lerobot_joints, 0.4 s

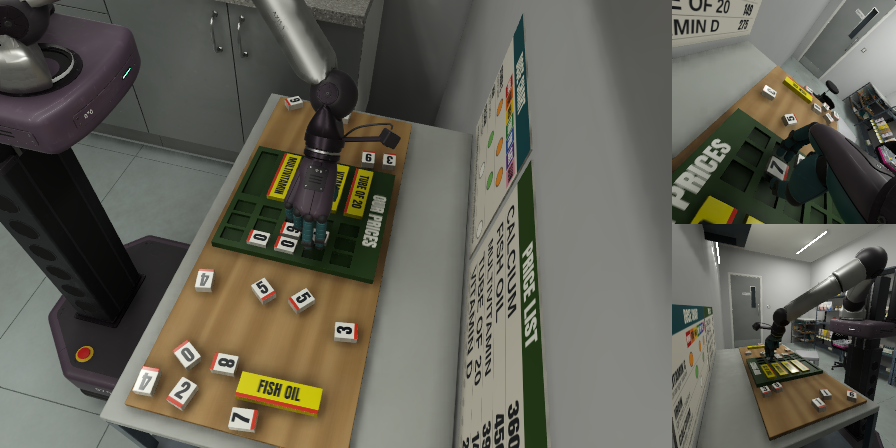R joints -44 72 -56 92 24 44 85, 552 -54 46, 0 -1 -100, -2 -100 1, 31, tips 15 24 125, 24 70 126, 6 70 126, -10 41 62, -22 40 56. Torso joints 781. Base. Camera 642 -515 682, -8 61 -79, 97 22 7
{"j1.pos": -44.3, "j2.pos": 72.4, "j3.pos": -56.2, "j4.pos": 91.7, "j5.pos": 24.4, "j6.pos": 43.6, "j7.pos": 85.3, "grip.pos": 32, "thumb_x.pos": 14.5, "thumb_y.pos": 23.8, "thumb_z.pos": 124.5, "index_x.pos": 23.7, "index_y.pos": 69.7, "index_z.pos": 125.6, "middle_x.pos": 6.5, "middle_y.pos": 69.8, "middle_z.pos": 125.8, "ring_x.pos": -9.9, "ring_y.pos": 41.1, "ring_z.pos": 62.5, "little_x.pos": -21.7, "little_y.pos": 39.9, "little_z.pos": 56.5, "t1.pos": 780.7, "forward.pos": 0.0, "left.pos": 0.0, "turn_left.pos": 0.0}

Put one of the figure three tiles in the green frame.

{"j1.pos": -42.6, "j2.pos": 69.8, "j3.pos": -57.2, "j4.pos": 91.5, "j5.pos": 23.0, "j6.pos": 44.0, "j7.pos": 82.3, "grip.pos": 38, "thumb_x.pos": 14.5, "thumb_y.pos": 20.8, "thumb_z.pos": 124.5, "index_x.pos": 23.7, "index_y.pos": 72.7, "index_z.pos": 125.6, "middle_x.pos": 6.5, "middle_y.pos": 72.8, "middle_z.pos": 125.8, "ring_x.pos": -9.9, "ring_y.pos": 41.2, "ring_z.pos": 65.2, "little_x.pos": -21.7, "little_y.pos": 40.0, "little_z.pos": 57.8, "t1.pos": 780.7, "forward.pos": 0.0, "left.pos": -0.1, "turn_left.pos": 0.0}
